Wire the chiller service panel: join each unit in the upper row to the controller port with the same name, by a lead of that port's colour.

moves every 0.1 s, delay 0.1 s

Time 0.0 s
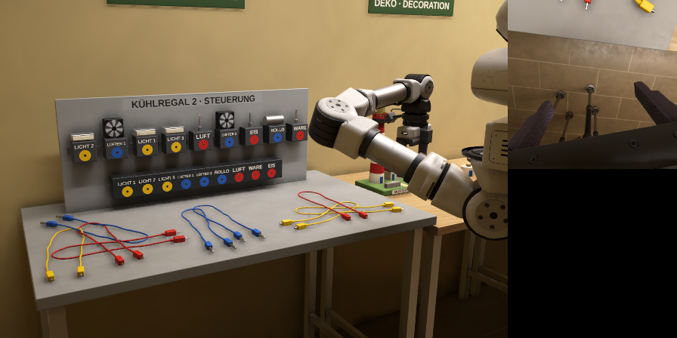C514 R608588578500600500568500574110e543545516

hold
R500498500
R500493500e500493500
R500485500e500485500
R500478500e500479500
R500474500e501477500
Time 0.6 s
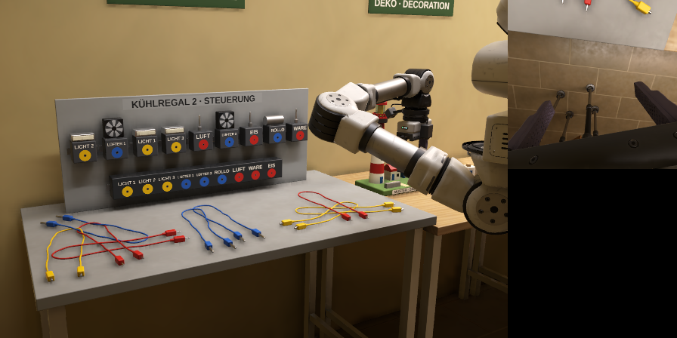C514 R608584578500600500568500574110e544542516

R500476500e501478500
R500479500e500480500
R500481500e500480500
R500480500e500480500
R500480500e500480500
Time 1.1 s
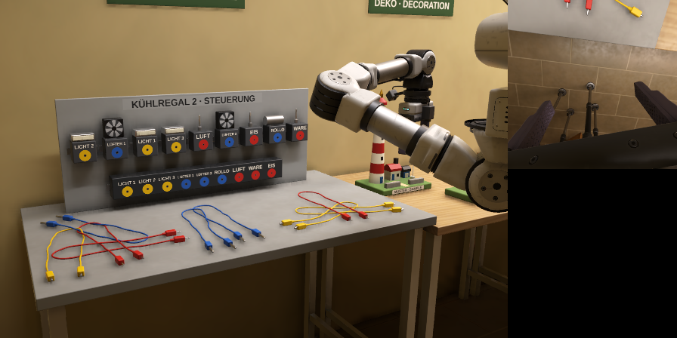C514 R608570578500600500568500574110e544528516

R500481500e500480500
R500481500e500480500
R500480500e500480500
R500480500e500480500
R500483500e499481500
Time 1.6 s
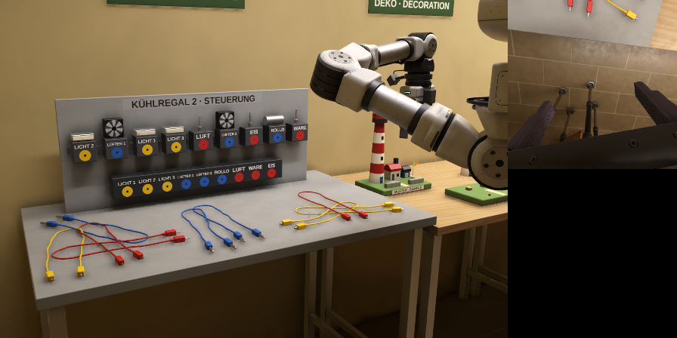C514 R608560578500600500568500574110e544518516

R500489500e499485500
hold
hold
hold
hold
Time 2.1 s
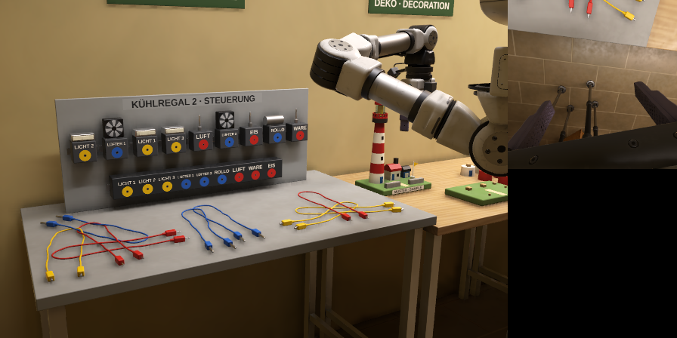C514 R608557578500600500568500574110e543514516

hold
B502501498
B509503490
B522507477
B536512463
B548515452
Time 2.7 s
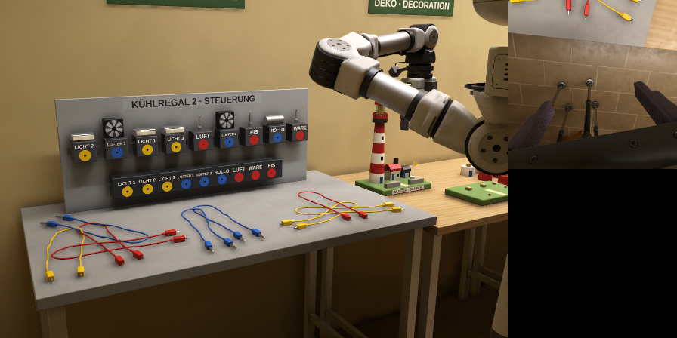C514 R609557581500600500570500572110e542514521

B555517444
B559518440
B558518441
B553516446
B544514454
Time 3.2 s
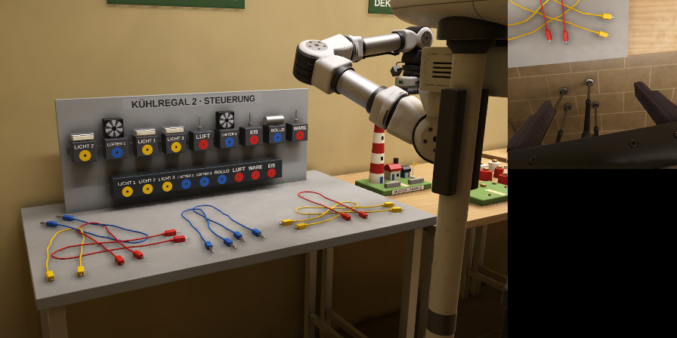C514 R613557602500600500583500556110e536514557

B533510465
B520506479
hold
hold
hold
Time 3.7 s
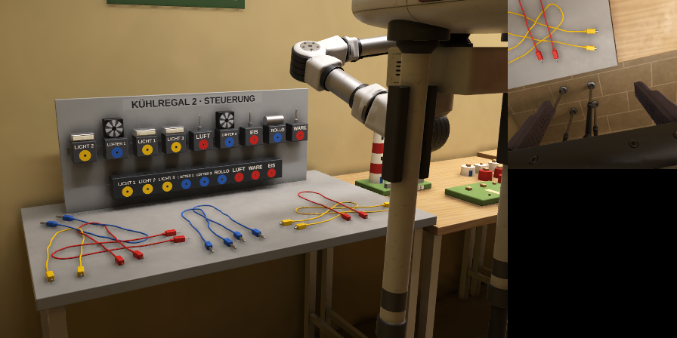C514 R617557614500600500588500547110e536514577

hold
hold
hold
hold
hold
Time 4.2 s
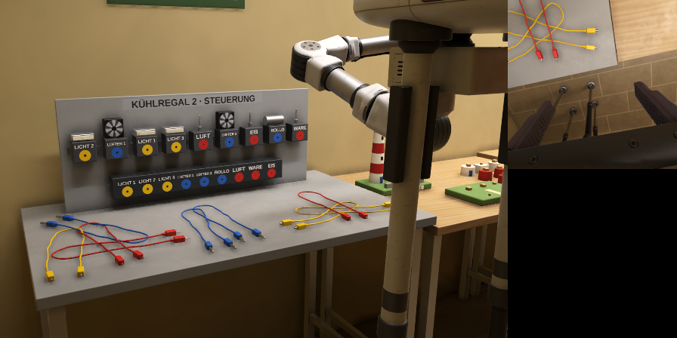C514 R618557613500600500588500547110e536514577

hold
R501499501501500499500
R502497502501499498500
R503495503502498496500
R504492505503498494500e495506499
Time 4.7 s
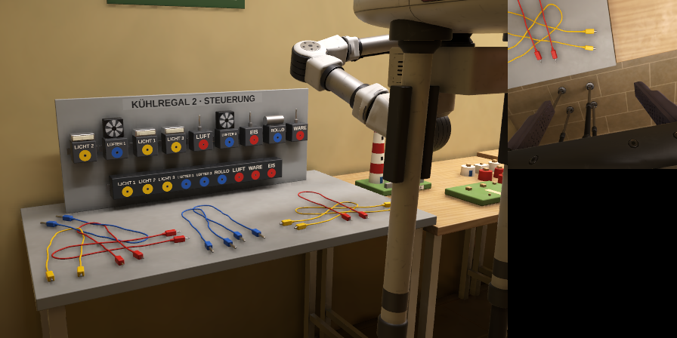C514 R618556614502600501588498548110e536514576

R505490506504498493500e494509500
R506488507505497492500e494509499
R506485509505496490500e493509498
R506481510506496488500e491511497
R506478511506495486500e490513497
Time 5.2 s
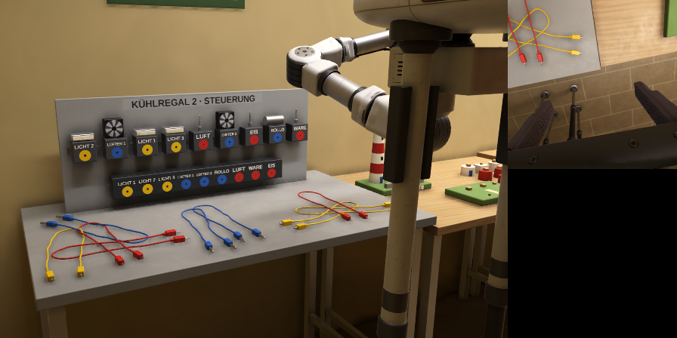C514 R621551617514599509584483551110e533518576

R507475511507494484500e489517497
R507471512507493481500e488519496
R507470512506492479500e488521496
R507470511504491478500e489523497
R509472509502491476500e491527499
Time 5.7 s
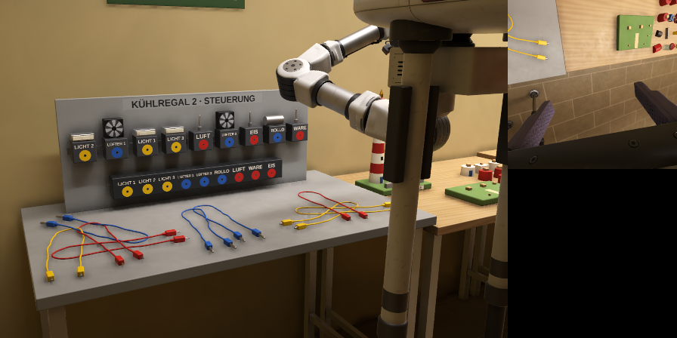C514 R624536624545586524565450557110e526529574

R511475507499492475500e492531500
R515479504495493473500
R519483502491494472500
R523486499488495471500
R526489496484497471500
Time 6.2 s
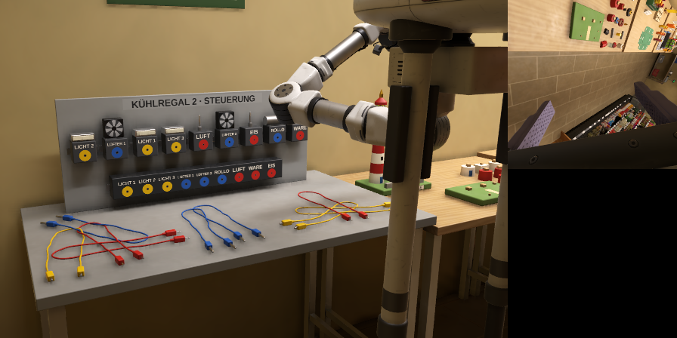C514 R631525626573562528531433567110e524542574

R528491494480499470500
R529492492476500470500
R530492490473501469500e513542505
R529491489470502469500
R526490490467504469500
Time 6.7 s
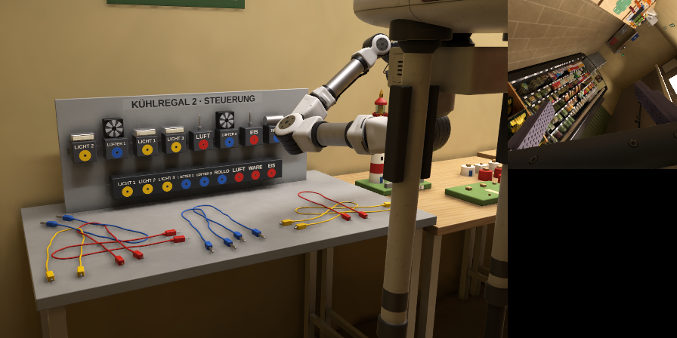C514 R646520623596522515496457590110e529564578

R522489491464506468500
R518489494462507468500
R514489496460509469500
R510491499458510468500
R507494504457511467500e533548489
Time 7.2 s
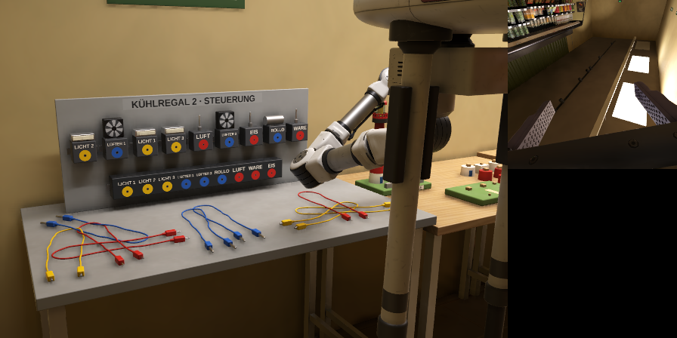C514 R658514620594467508504533594110e544593577

R502496511457511466500e537548486
R497498519459508466500e538543485
R490499527465503467500e537535486
R483499532473496469500e535527489
R474498537480487472500e531519494
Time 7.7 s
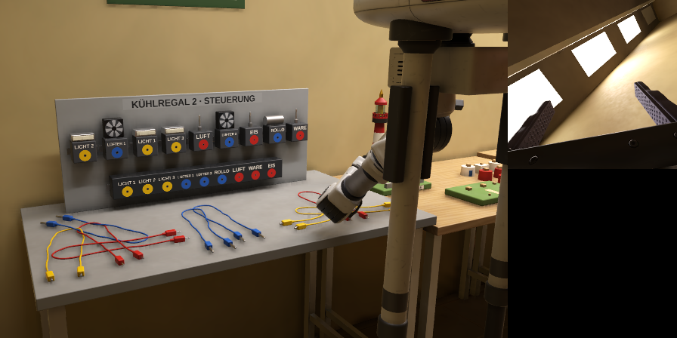C514 R656513629562430535549570551110e563613570

R464496538487478475500e528512499
R454492534493471478500e527506503
R445489527496467479500e527501506
R439488518499464479500e527498508
R436490507500462478500e530497509
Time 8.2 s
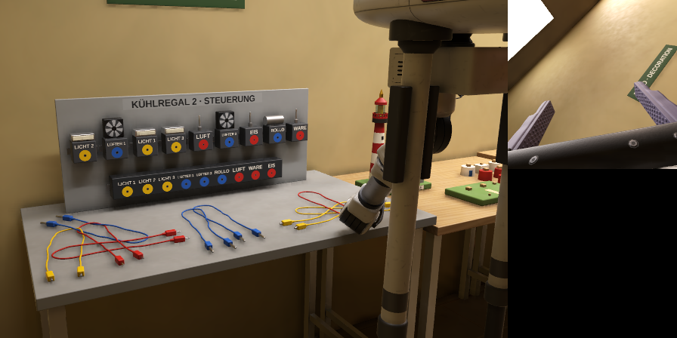C514 R637510645513423562554558561110e574616571

R436496497500464475500e534497509
R443504491499470473500e538497507
R458512493499480473500e540498504
R474517499499491474500e541498499
R487521507499499476500e541499495
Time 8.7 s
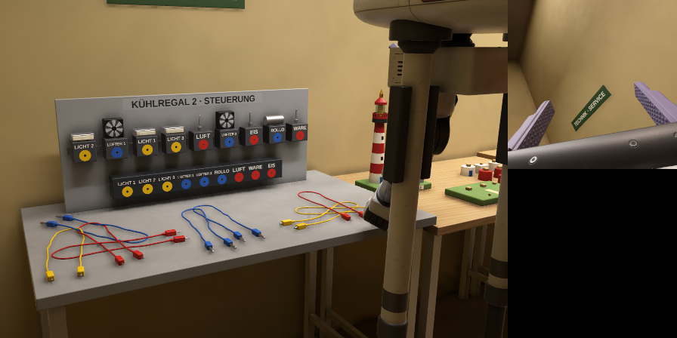C514 R608510644447434553536539585110e592615574

R496525513499505478500e540501491
R502530517499508479500e537503488
R506534519499509479500e535502486
R509538518498509479500e533502483
R508543517498508479500e531503481
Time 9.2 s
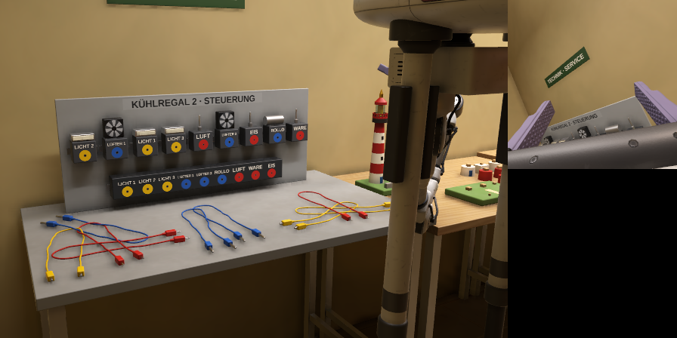C514 R606525651430461560556522580110e612616569

R502546515498505478500e529502482
R489544514500500476500e526498487
R471538511503494474500e523493494
R450533506507487472500e519487503
R431529500510480470500e515482512
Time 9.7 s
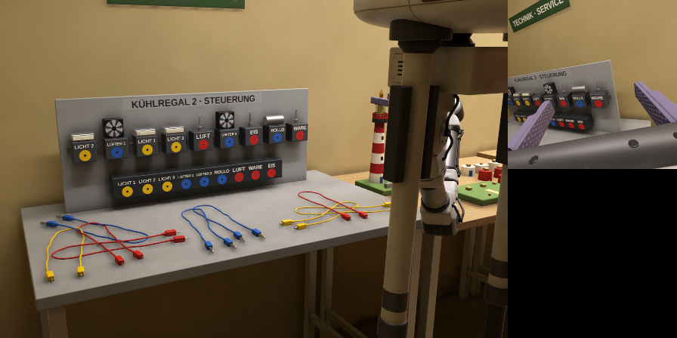C514 R603547659422493563563495577110e626616561

R418527493512474469500e511476521
R413528484514470469500e508472526
R416530476515467470500e505469528
R425534470514466472500e502467528
R436538467513466474500e500467526
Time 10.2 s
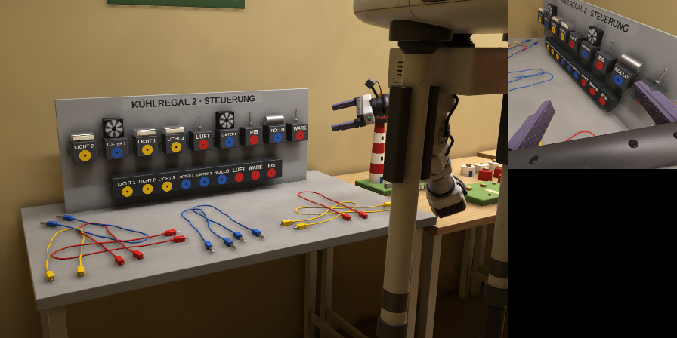C514 R558565652408535519499451587110e631600575

R449541465512466477500e499467524
R462542465511466479500e498468522
R475542467509467480500e496468521
R485541469507468481500e495469519
R494539472506470483500e494470517
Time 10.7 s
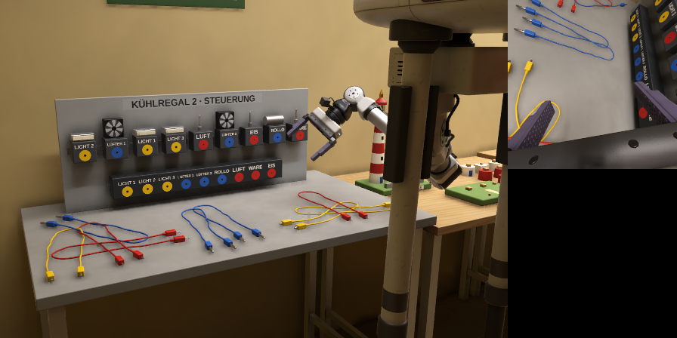C514 R537585636428567482437449558110e630586584

R501537475504472485500e494471515
R508534478502473486500e494472513
R513530481500475486500e493473512
R517525484499477487500e492475511
R520522486499479489500e494475509
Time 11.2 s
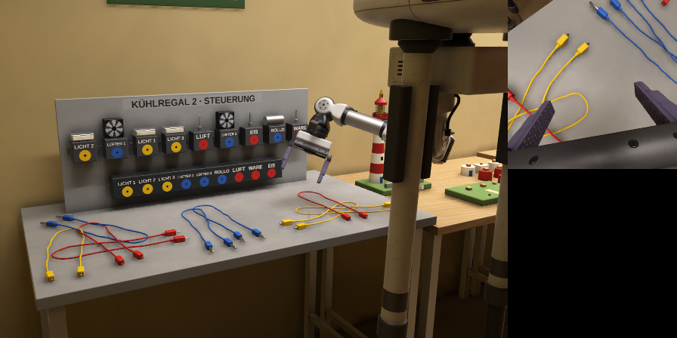C514 R539605622470585457405472510110e626569593

R522518489498481490500e494476508
R523515492497482490500e493477507
R523512493496484491500e493480506
R523509495496486492500e494481505
R522506496496488493500e495482504
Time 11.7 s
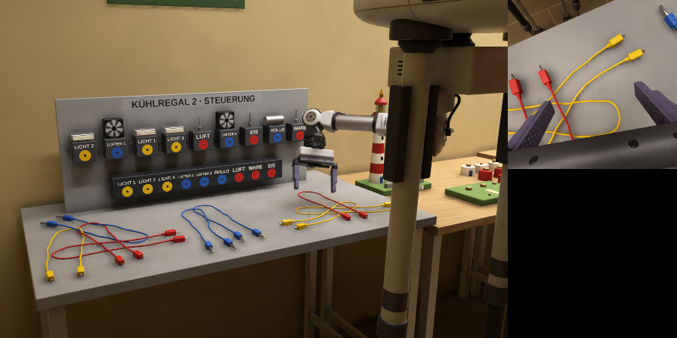C514 R551613617502585447403489479110e623558596

R521504498496489493500e495484503
R519503498496491494500e496486502
R518502499497492495500e495487503
R516501500497493496500e496488502
R513500500497495496500e496491502
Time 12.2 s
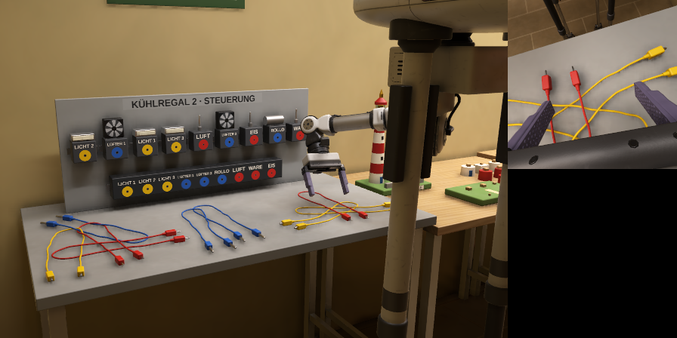C514 R561615616521580444408497462110e621550597

R511499500497496497500e498493501
R509500499498497497500e497495501
R507499500499498498500e498495501
R504499500499498499500e498497501
hold
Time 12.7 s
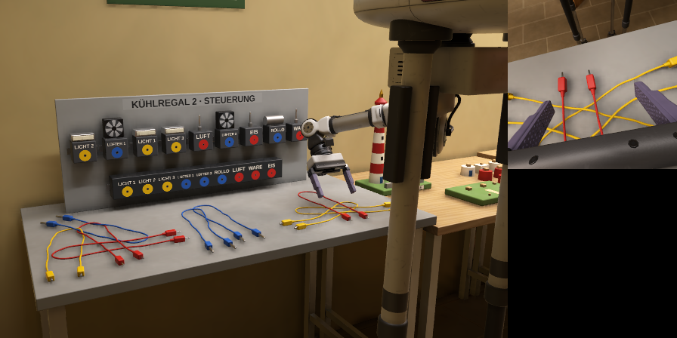C514 R566615616528577442410500457110e620548598

hold
R500501500
hold
R500500500500500500460
R500500500500500500460
R500500500500500500460
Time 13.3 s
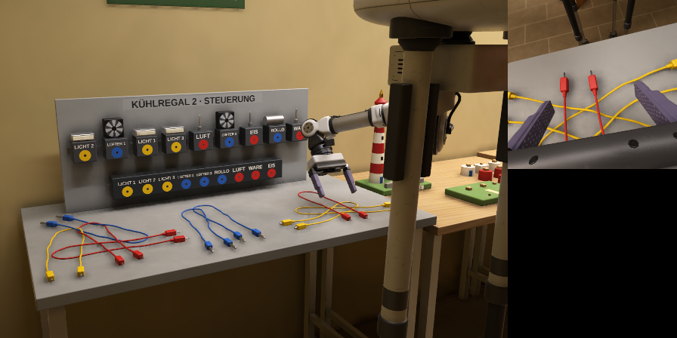C514 R566615616528576442410500456110e620547598

hold
R500500500500500500460
R500500500500500500460
R500500500500500500460
R500500500500500500460
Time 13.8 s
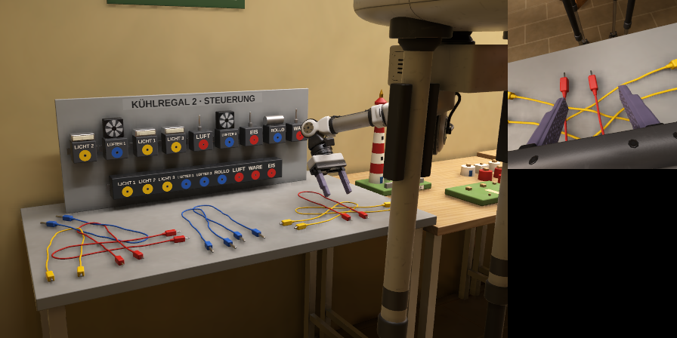C514 R566615616528576442410500456063e620547598

R500500500500500500465
hold
hold
hold
hold
R502504496e502497499
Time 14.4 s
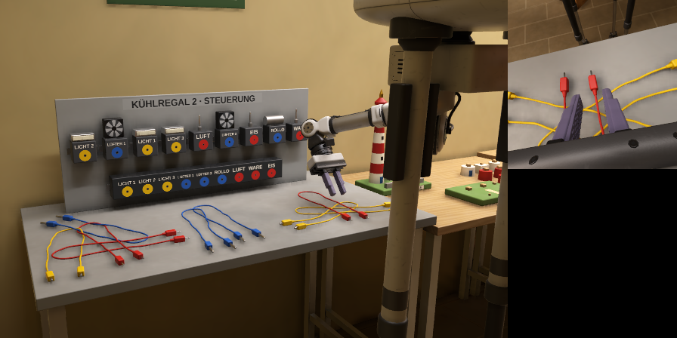C514 R566615616528576442410500456028e620547598

R505510489e504490498
R509515482e510493496
R511518479e515501494
R509521481e513508495
R506521487e508510497
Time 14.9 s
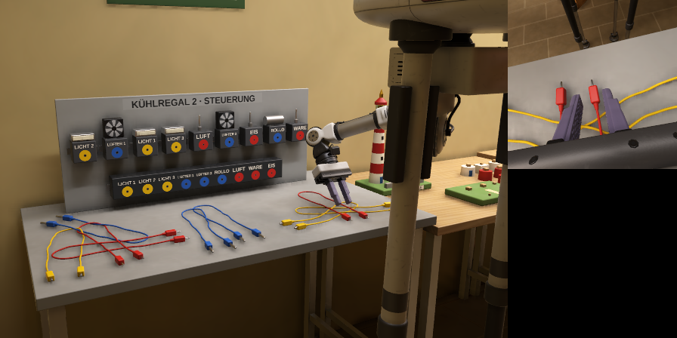C514 R570622608528577442410500456028e624545596

R503519493500499500500e501509500
R501518497e499508500
R500513499
hold
hold
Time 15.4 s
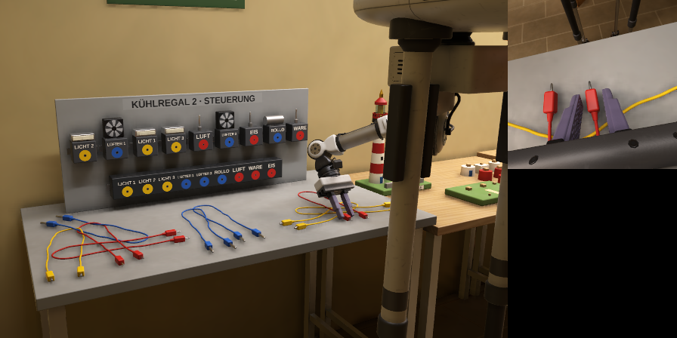C514 R571630606529576442411500455028e625550596

R500500500500500500472
hold
hold
hold
hold
hold
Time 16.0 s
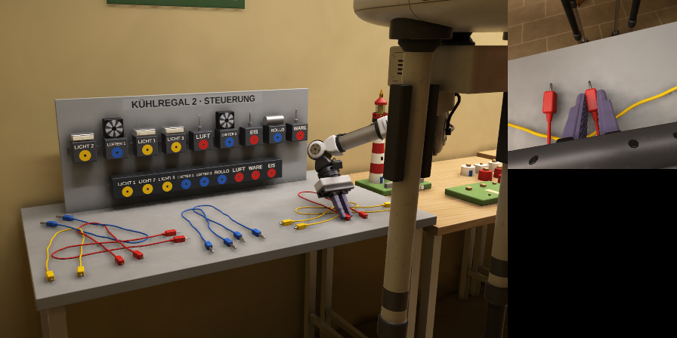C514 R571630606529576442411500455014e625550596

hold
Re504512498
Re508524495
Re508529494
R500500501e509528492
R499496501e506527493
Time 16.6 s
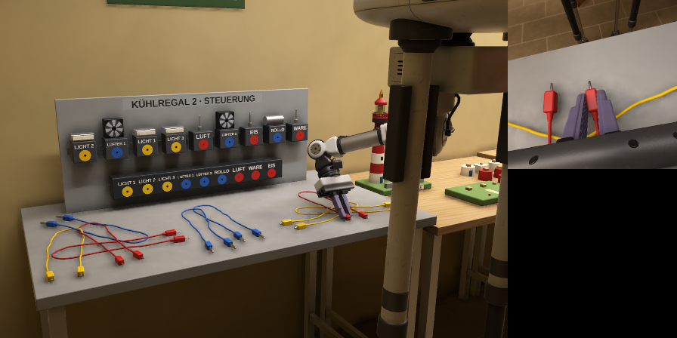C514 R571631606529576442411500455014e627558594

R499484501501501500500e505515495
R499472501500504500500e505498498
R495465505500511500500
R489465509499519500500
R486471512499526499500
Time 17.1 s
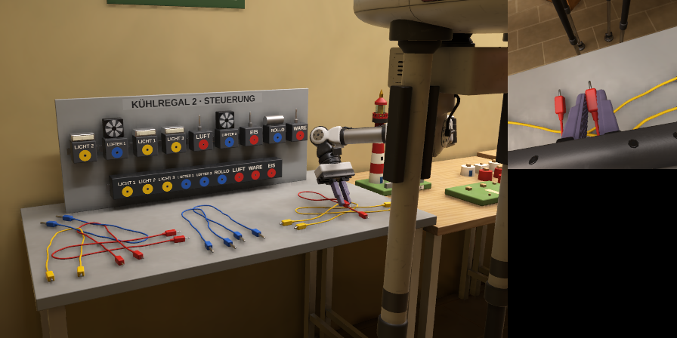C514 R569617608519577439405500470014e631562592

R484477512499529499500e504494499
R484479513499529500500e507495497
R484480513499529500500e510495495
R483483513499529500500e510496495
R483486514499529500500e511497494
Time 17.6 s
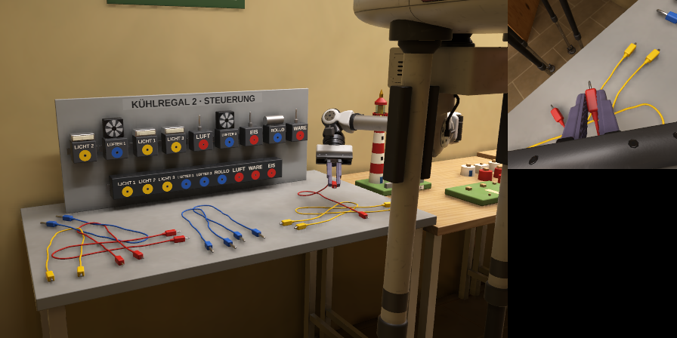C514 R561606614489576436401500517014e634560591

R482488515499529500500e511500493
R482491515499529500500e512501492
R482494515500529500500e513502491
R482496515500529501500e514503490
R482498516500529501500e514502490
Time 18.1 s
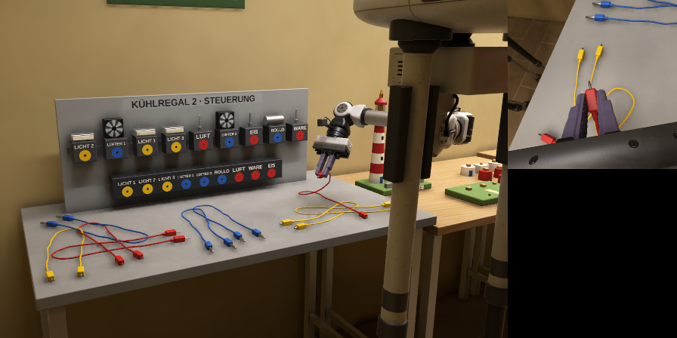C514 R551601623454575452427500569014e641559586

R481500516499529500500e513502490
R481501516499529500500e512500491
R481502516500529501500e512498491
R481505516500529501500
R481506517500530500500
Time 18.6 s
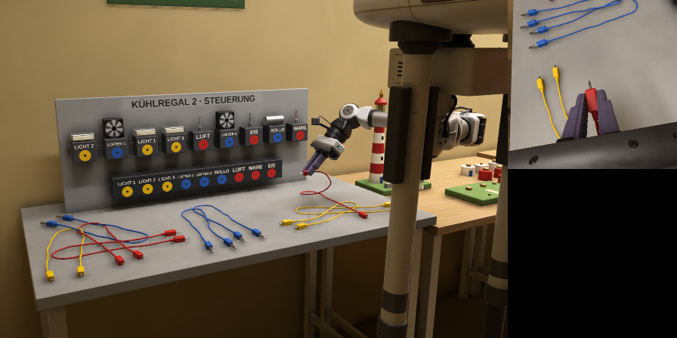C514 R541602632435574482473500596014e647559582

R481507517500530500500
R481507517500529500500e501482501
R481508517500529501500e496475505
R482509518500530500500
R483509517500529500500e484467512
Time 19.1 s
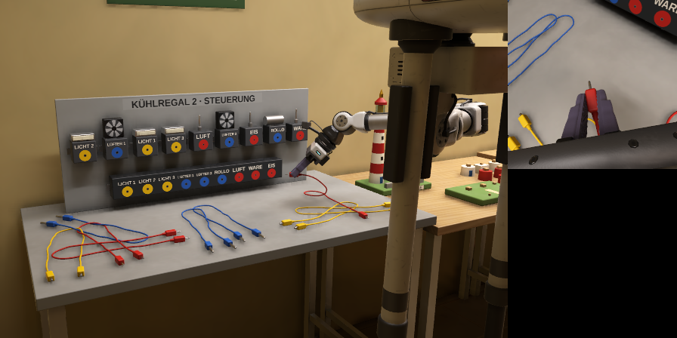C514 R531606641434573518526500597014e646549584

R482508516500528500500e482486513
R482508517500529500500e481507514
R482507518500530500500
R481507520501530501500
R481509522501529500500
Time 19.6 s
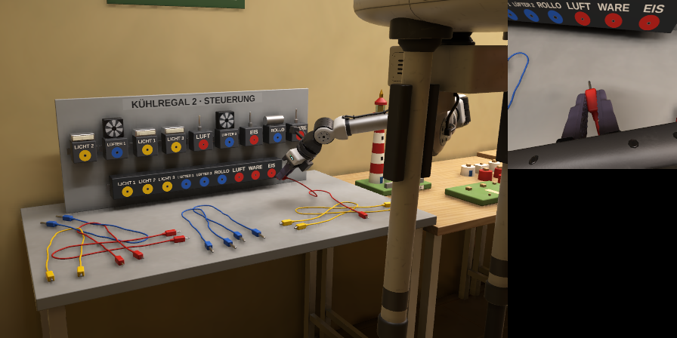C514 R522609649448573545566500575014e637548590

R481510525501526500500
R481511527500521500500e460515516
R482512529500513500500e464508513
R483511530500507500500
R487509526
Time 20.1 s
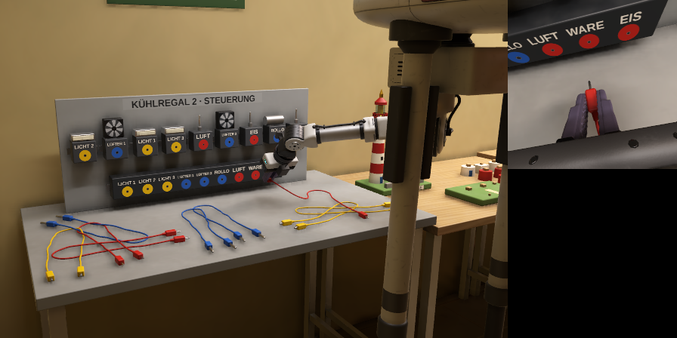C514 R512615662467572561588500547014e618559598

R490507520
R495504511
hold
hold
hold
hold
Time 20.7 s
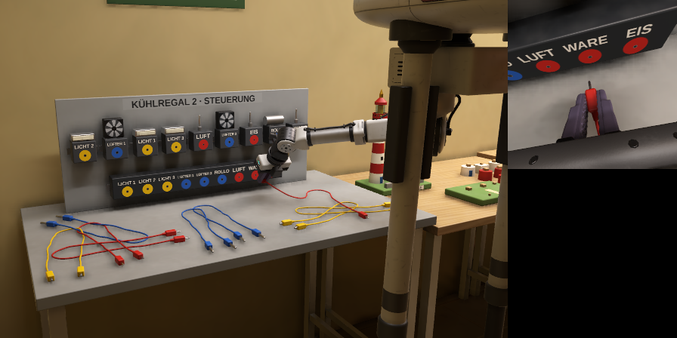C514 R508617669468572562589500546014e610561600

R498499507
R497498514500501499500
R497497516
R497497513501501500500e490495503
R498498508e496496501
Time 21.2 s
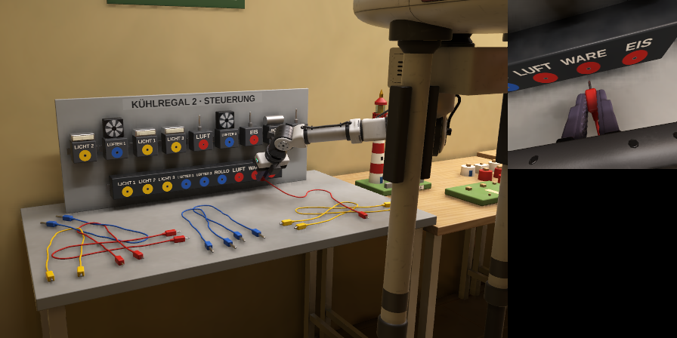C514 R507616675469572562589500545014e607561600

hold
hold
hold
R499500503
R497500507
R496500508
